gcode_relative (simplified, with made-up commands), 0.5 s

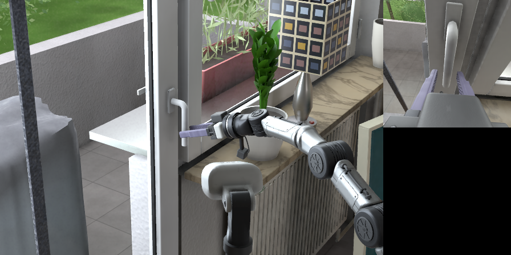R 802 -100 1092, 91 25 -34, 26 -96 0, 38. Camera -442 948 1825, 70 -59 -41, -65 -76 1

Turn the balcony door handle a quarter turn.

G91 G1 X32.1 Y8.2 Z-13.0 A-0.1 B0.2 C0.0 S32.5
